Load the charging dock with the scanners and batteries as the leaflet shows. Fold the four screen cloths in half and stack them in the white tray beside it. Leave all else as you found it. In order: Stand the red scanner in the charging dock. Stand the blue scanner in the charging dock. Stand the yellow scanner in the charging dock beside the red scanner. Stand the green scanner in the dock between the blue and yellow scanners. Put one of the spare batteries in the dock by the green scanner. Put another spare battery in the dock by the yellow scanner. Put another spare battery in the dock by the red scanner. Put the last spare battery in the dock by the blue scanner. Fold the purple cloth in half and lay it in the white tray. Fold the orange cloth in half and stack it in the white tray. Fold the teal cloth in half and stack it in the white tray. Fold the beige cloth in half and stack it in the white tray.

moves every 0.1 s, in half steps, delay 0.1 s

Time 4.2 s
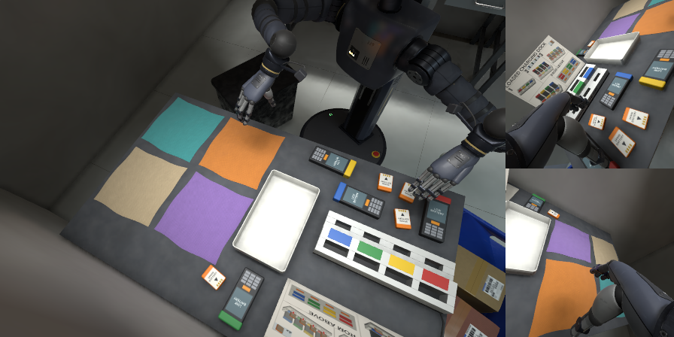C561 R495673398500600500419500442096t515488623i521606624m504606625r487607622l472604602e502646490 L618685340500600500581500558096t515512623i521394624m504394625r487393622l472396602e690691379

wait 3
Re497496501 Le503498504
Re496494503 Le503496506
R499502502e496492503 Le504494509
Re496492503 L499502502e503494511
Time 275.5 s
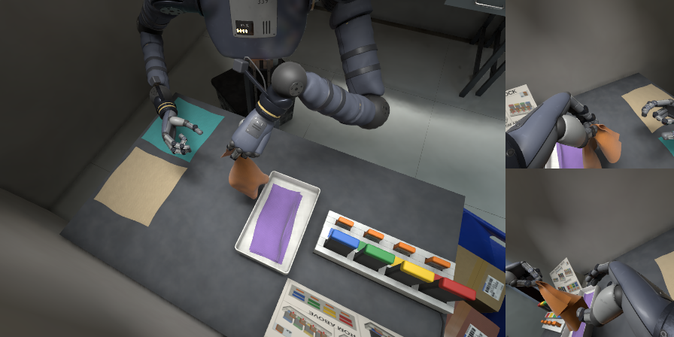C561 R445668369589509456455500410051t515514625i523579625m506579625r490540566l478539560e395652489 L480645346462591519545500589000t515461623i524450626m505451625r490457556l478458551e573649375

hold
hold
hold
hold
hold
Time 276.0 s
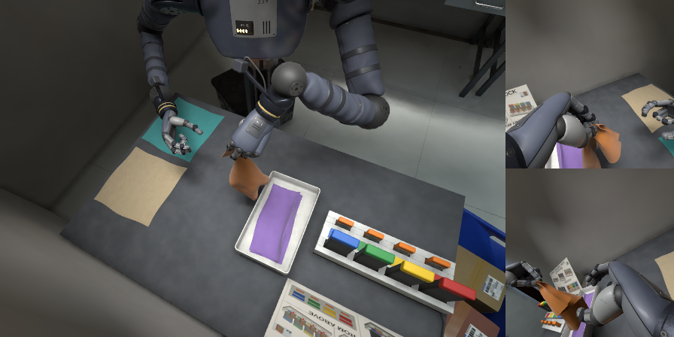C561 R445668369589509456455500410051t515514625i523579625m506579625r490540566l478539560e395652489 L480645346462591519545500589000t515461623i524450626m505451625r490457556l478458551e573649375

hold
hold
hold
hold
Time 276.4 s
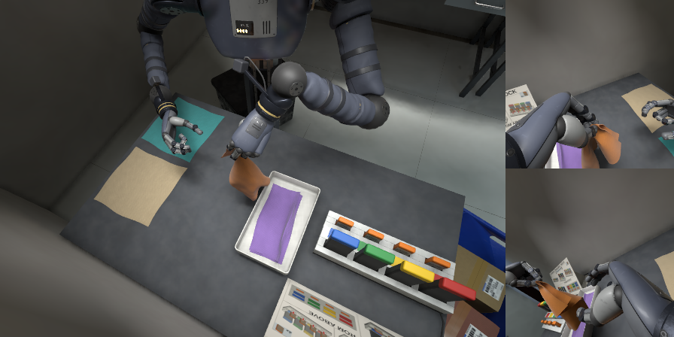C561 R445668369589509456455500410051t515514625i523579625m506579625r490540566l478539560e395652489 L480645346462591519545500589000t515461623i524450626m505451625r490457556l478458551e573649375

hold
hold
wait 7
R497502501t500501500 L501500503500508500500
R496502500502498501500t501506499i500498500m500498500r500500499l501500499 L499498506500516500500
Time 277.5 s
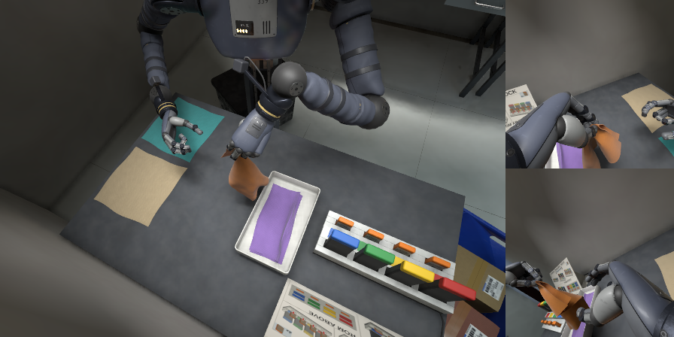C561 R445668369589509456455500410051t515514625i523579625m506579625r490540566l478539560e395652489 L480645346462591519545500589000t515461623i524450626m505451625r490457556l478458551e573649375

R495504502501496503500t500502499m500499500r499500500l501500500 L500496509500522500500
R493504501501494503500t501507499i500497500m500497500r500500499l500500499e476488489 L500496509500528500500
R493506501501494503500t500498500i500499500m500500501r500500501l500500501e474486488 L500498509500530500500
R491506500503496504500 L500498509500530500500
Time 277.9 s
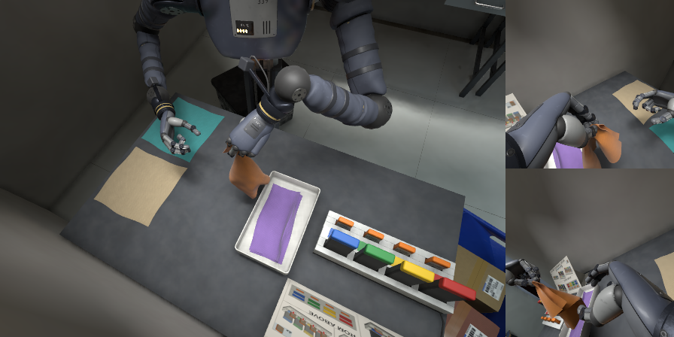C561 R443668370590510459458500409043t515519624i523577625m506577625r490540565l479539559e392651488 L480644348466591525561500580000t515461623i524450626m505451625r490457556l478458551e574648375

R494504499501496503500i500501500m500501500 L500496509500528500500
R494504499501494503500 L499496511500528500500
R496504500501494503500 L499498511500530500500
R496504500501496503500 L499498511500530500500
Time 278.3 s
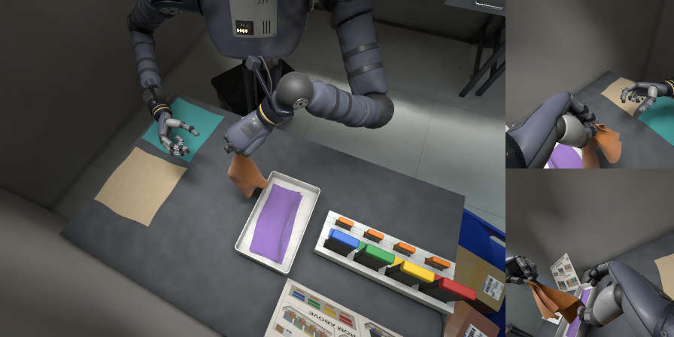C561 R442670370592513462462500408047t515516624i523578625m506578625r490540567l479539560e388649486 L480644351473591532576500565000t515461623i524450626m505451625r490457556l478458551e574647374

R496504498501496503500l500500499e477488488 L499496511502530501500
R496504498503494504500e473484483 L499496511502530501500
R496506498503494504500 L499498511500530500500
R496504498501496503500e484490487 L499498511500530500500
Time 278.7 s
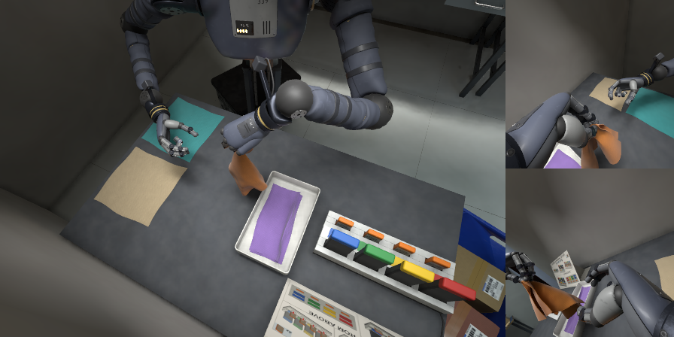C561 R441671369593515466465500406047t515516624i523578625m506578625r490540566l478539559e384646483 L480643353480590538589500546000t515461623i524450626m505451625r490457556l478458551e572645372

R499504497501496503500 L498498512500528500500
R499504497501494503500 L498496512500528500500
R499504497501494503500 L499498511500530500500
R499504497501496503500 L499496511500530500500
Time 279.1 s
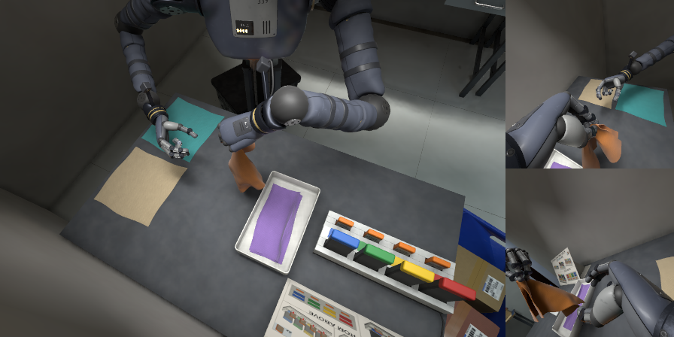C561 R441672369594517469469500405047t515516624i523578625m506578625r490540566l478539559e381644480 L480642356488591541596500526000t515461623i524450626m505451625r490457556l478458551e569643370

R499504497501496503500 L499496511500530500500
R498504499501494503500 L499496511500530500500
R498504499501494503500 L498498512500528500500
R499506497501494503500 L498498512500528500500
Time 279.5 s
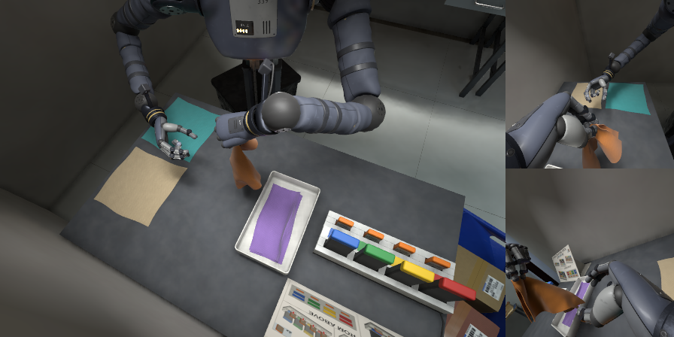C561 R441673369594519473472500404047t515516624i523578625m506578625r490540566l478539559e378643478 L480642358498591542600500504000t515461623i524450626m505451625r490457556l478458551e565641368

R499506497501496503500 L498498512500530500500e483480486
R497504496501496503500 L499498511501530498500e492470482
R500504496500494504500 L500496512500530500500e495464479
R502504496500494504500 L500496513500530500500e494464481
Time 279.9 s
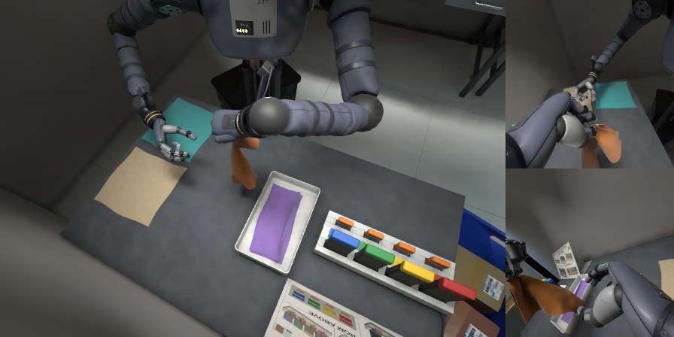C561 R440674368595521476476500403047t515516624i523578625m506578625r490540566l478539559e376642475 L480642361507591542598500483000t515461623i524450626m505451625r490457556l478458551e562637365

R502504496501496503500 L498496512500528500500e492464482
R503504495501496503500 L498498512500528500500e491464484
R505504496503494504500 L498498512500530500500e488466484
R506504494501494503500 L498496512500530500500e485464485
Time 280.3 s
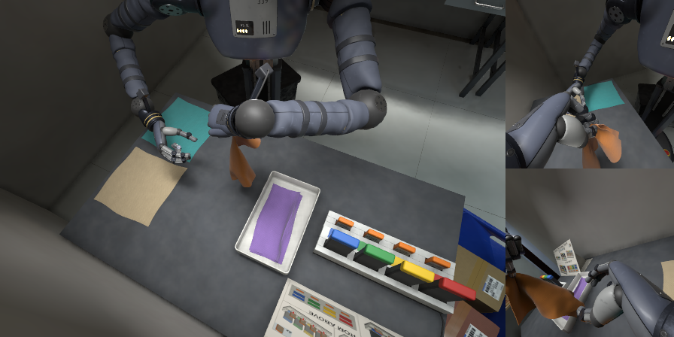C561 R441675367595524480479500402047t515516624i523578625m506578625r490540566l478539559e374641472 L480641363516591539592500462000t515461623i524450626m505451625r490457556l478458551e561630361

R507504492501496503500 L498496512500528500500e485462485
R508504493501496503500 L500496513500528500500e484464487
R507504495500494504500 L500498513500530500500e482464488
R507506495500494504500 L500498513500530500500e481466489
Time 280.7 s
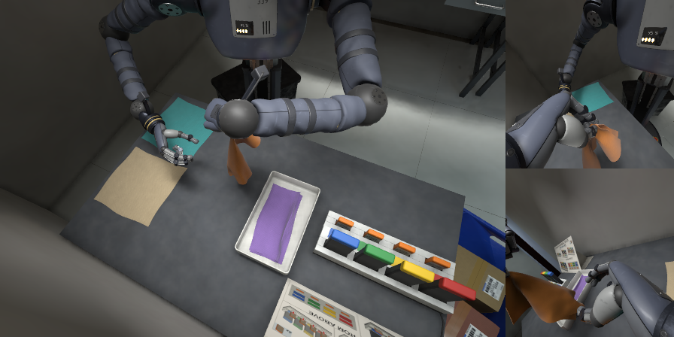C561 R442676366595526484483500401047t515516624i523578625m506578625r490540566l478539559e372641468 L480640366524591535582500443000t515461623i524449626m505451625r490457556l478458551e557622358

R507504492501496503500 L498498512500528500500e480466491
R507504492501496503500 L498496512500528500500e477466492
R508504493500494504500e488490475 L500496513500530500500e477464492
R508504493500494504500e487490474 L500498513500530500500e476464494
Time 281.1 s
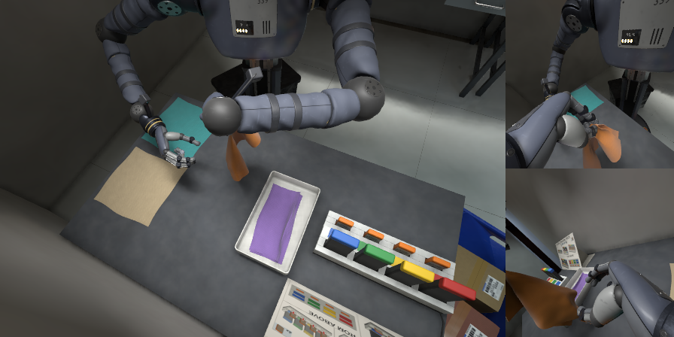C561 R444677365595528487487500401047t515516624i523578625m506578625r490540566l478539559e371640464 L480640368531591528568500426000t515461623i524449626m505451625r490457556l478458551e553615356

R507504492501496503500e490494476 L500498513500530500500e475464496
R508504493501496503500 L500496513500528500500e475464496
R508504493501494503500 L500496513500528500500e474466497
R509504491500494504500 L500496513500530500500e473466499
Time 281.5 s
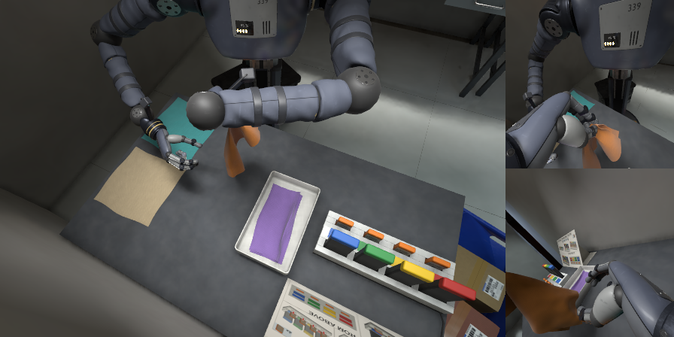C561 R446678363595530491491500400047t515516624i523578625m506578625r490540566l478539559e369639459 L480639371536591521550500413000t515461623i524449626m505451625r490457556l478458551e548607355

R511504492500496504500 L500498513500530500500e472478501
R511504492501496503500 L500498513500530500500e474476502
R511504492501494503500 L500498516500530500500e474470502
R511504492501494503500 L500496513500528500500e473466504
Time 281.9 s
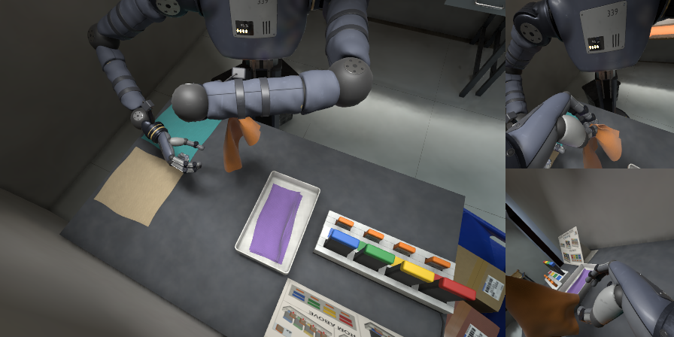C561 R448679362594533495495500400047t515516624i523578625m506578625r490540566l478539559e368639454 L480639373540591512529500404000t515461623i524449626m505451625r490457556l478458551e542601355

R508504493e495494479 L500498512501522498500e477472504
R507502495499498502500 L501498507501514498500e485476503
L500498504500508500500
hold
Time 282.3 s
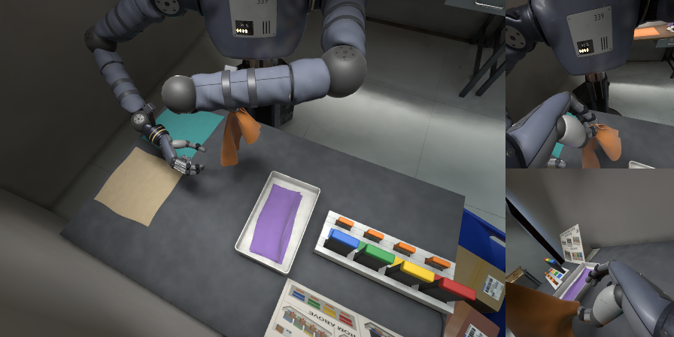C561 R449680360594534497497500400047t515516624i523578625m506578625r490540566l478539559e367638450 L480638375542590507515500401000t515461623i524449626m505451625r490457556l478458551e538595355

hold
R500500500
hold
hold
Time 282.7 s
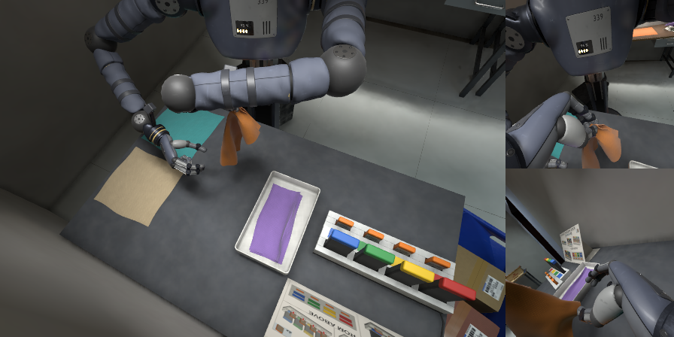C561 R449680360594534497497500400047t515516624i523578625m506578625r490540566l478539559e367638450 L480638375542591506515500401000t515461623i524449626m505451625r490457556l478458551e537595356

hold
hold
hold
hold
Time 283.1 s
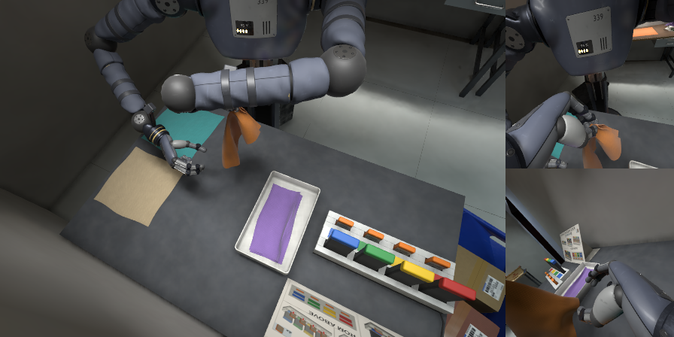C561 R449680360594534497497500400047t515516624i523578625m506578625r490540566l478539559e367638450 L480638375542591506515500401000t515461623i524449626m505451625r490457556l478458551e537595356

hold
hold
hold
hold
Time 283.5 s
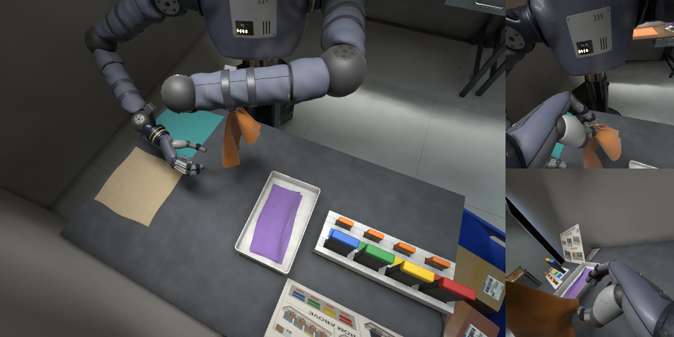C561 R449680360594534497497500400047t515516624i523578625m506578625r490540566l478539559e367638450 L480638375542591506515500401000t515461623i524449626m505451625r490457556l478458551e537595356

hold
hold
hold
hold
hold
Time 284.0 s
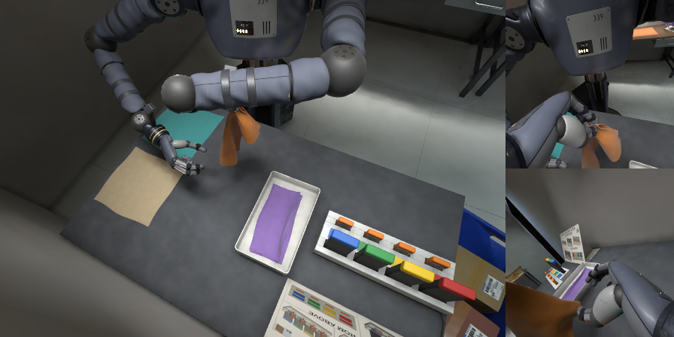C561 R449680360594534497497500400047t515516624i523578625m506578625r490540566l478539559e367638450 L480638375542591506515500401000t515461623i524449626m505451625r490457556l478458551e537595356

hold
hold
hold
hold
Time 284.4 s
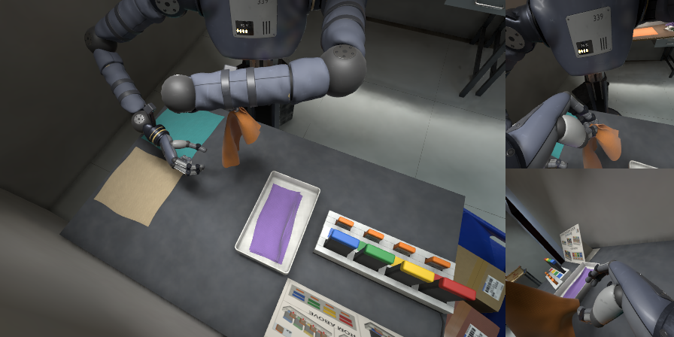C561 R449680360594534497497500400047t515516624i523578625m506578625r490540566l478539559e367638450 L480638375542591506515500401000t515461623i524449626m505451625r490457556l478458551e537595356

R500506500500498496500 L502490501
R500512500500494491500 L503478504499500502500
R502518501500492487500 L503468506
R503520499501490485500 L505464507499500502500
R504520500501490482500 L505462507501500503500
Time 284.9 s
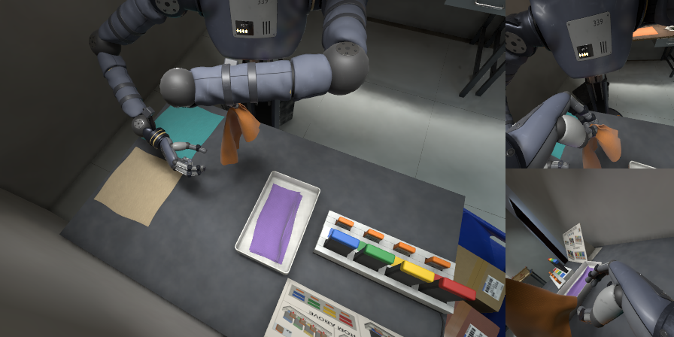C561 R449682360596528501501500400047t515516624i523578625m506578625r490540566l478539559e369642450 L481634376541591506515500401000t515461623i524449626m505451625r490457556l478458551e538593356

R506518501501490482500 L505460507501500503500
R506518501501490482500 L505462507499500502500
R506516501502490483500 L505462507499500502500e508476502
R508512502502490483500 L503462506501500503500e505474503
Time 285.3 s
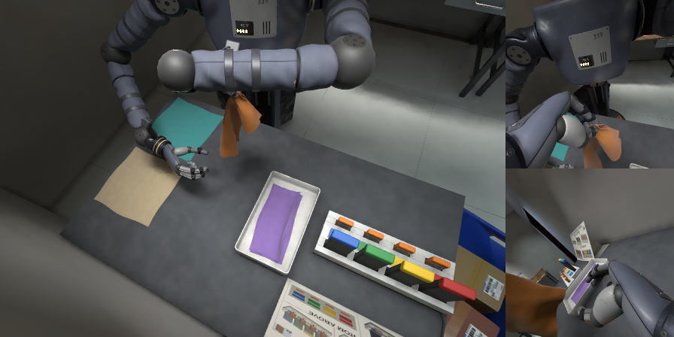C561 R451686361598516508508500400047t515516624i523578625m506578625r490540566l478539559e375650449 L481626377539592506515500401000t515461623i524449626m505451625r490457556l478458551e540589356

R510508503502490483500 L503460506501500503500
R514506503502490483500 L505460507
R518506505504488484500 L504462509499500502500
R523506508504488484500 L504462509
